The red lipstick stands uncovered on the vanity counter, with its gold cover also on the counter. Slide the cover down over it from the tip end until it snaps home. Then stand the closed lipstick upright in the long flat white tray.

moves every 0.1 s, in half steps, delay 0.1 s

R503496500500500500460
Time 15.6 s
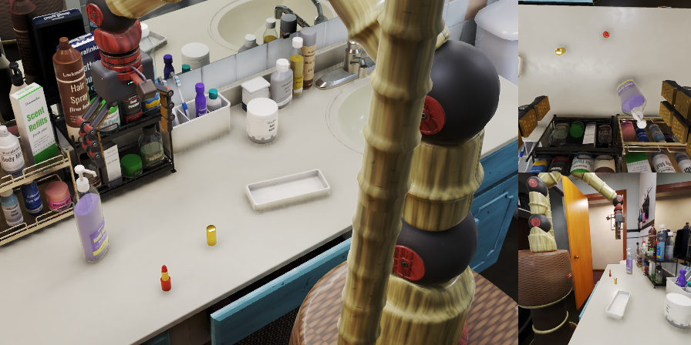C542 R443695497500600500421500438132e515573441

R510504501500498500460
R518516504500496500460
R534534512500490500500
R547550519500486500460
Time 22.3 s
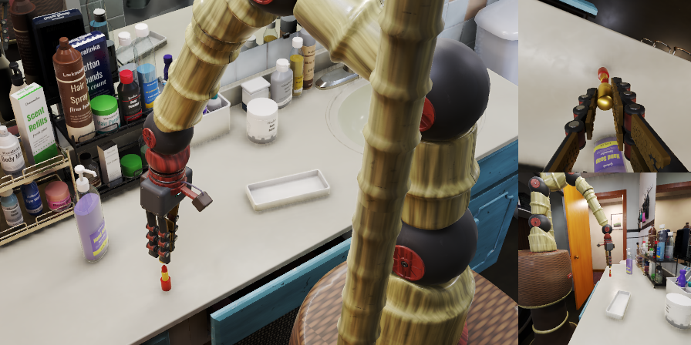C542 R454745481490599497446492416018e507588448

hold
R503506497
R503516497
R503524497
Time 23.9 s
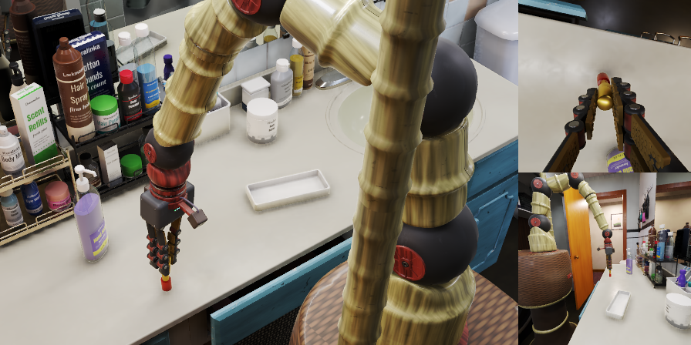C542 R454753481490599497431491429018e502593451

R503510494496540496500
R506516494497540494500
R507520493497540494500
R507524493496540493500
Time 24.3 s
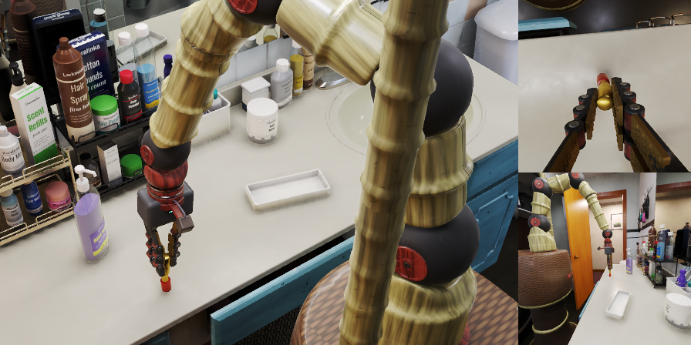C542 R454753480492600497414492450018e501593451

R509528494497542491500
R509530494497542491500
R509532494497542491500
R511534494497542491500
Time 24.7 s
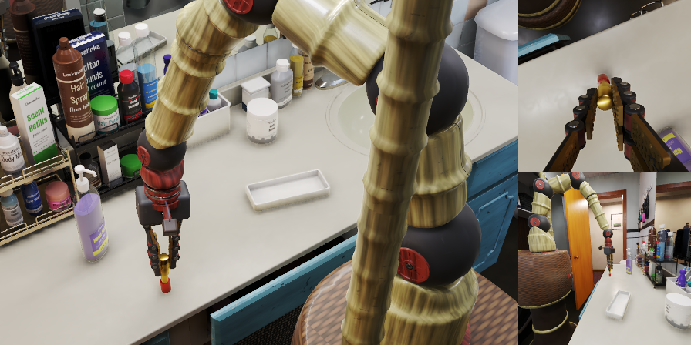C542 R454753480494600497403493476018e499593452

R511536494500542492500
R513536493500542492500
R513538493499540490500
R516540493497540489500
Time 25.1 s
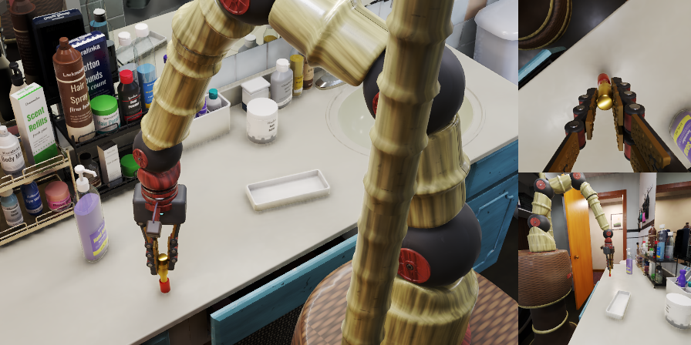C542 R453753480495600499400495504018e498593452

R516540493497538489500
R517540492497528491500
hold
hold
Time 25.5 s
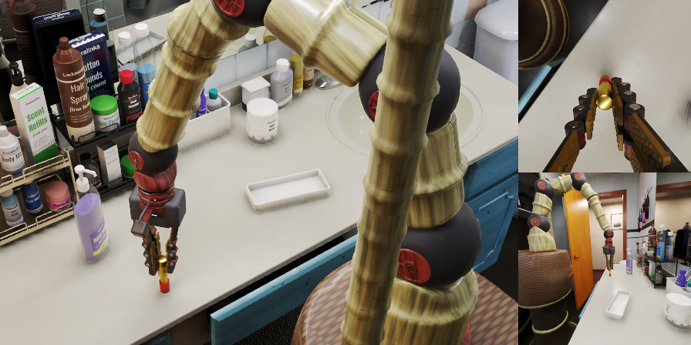C542 R453754479498600498403499525018e496594452

hold
R517528497501500496500
hold
hold
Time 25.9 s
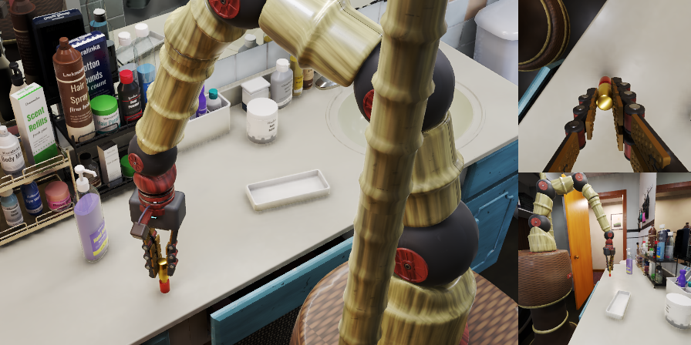C542 R453756479498600497403499525018e495595453

hold
R514518494
R516524493
R516528490501500493500
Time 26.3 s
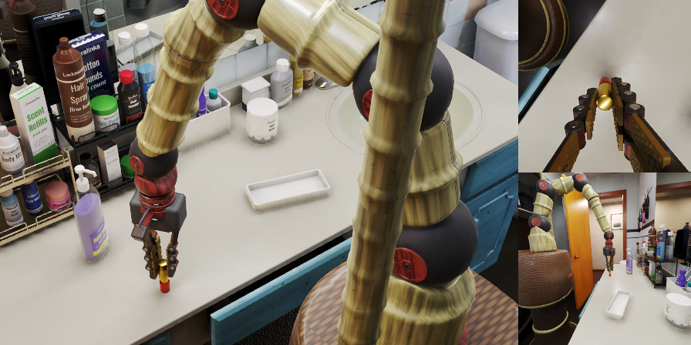C542 R453757479498600498403499525018e495595453

R516530490
R517530489499500493500
R518530487
R518530487
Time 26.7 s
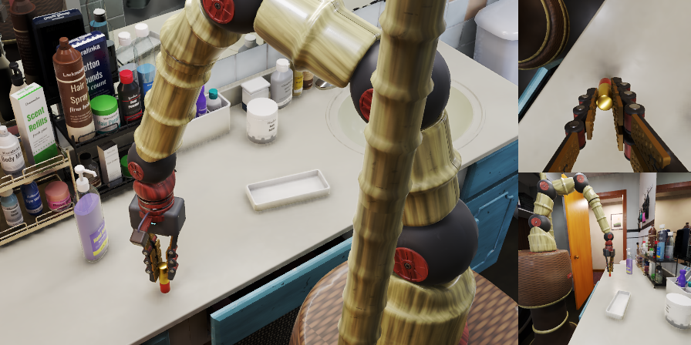C542 R453759479499600499403500525018e494597453

R517532486
hold
R517534489
R517534489497500494500
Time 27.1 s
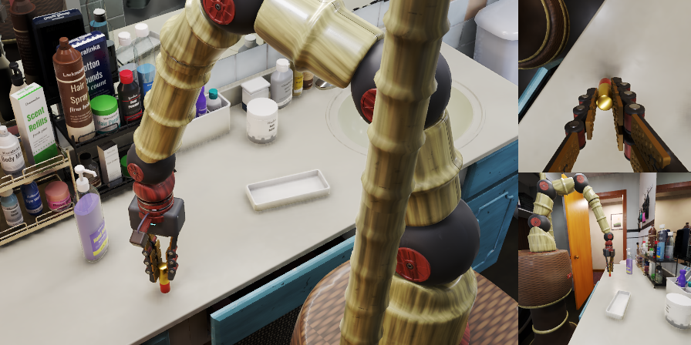C542 R453759479499600499403500525018e493597452

R517534489
R517536489
R517538489
hold
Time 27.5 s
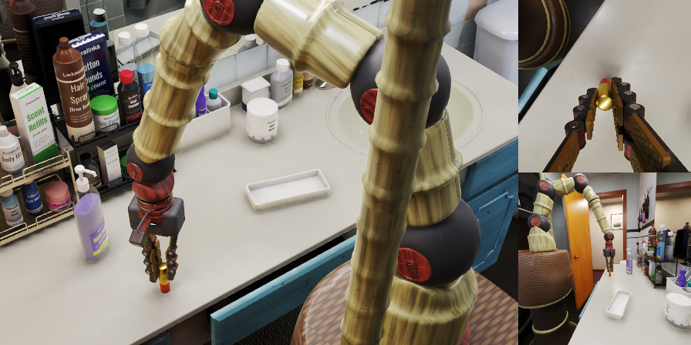C542 R453759479500600499403500525018e493598453

R516540487
hold
hold
R513530490500500497500
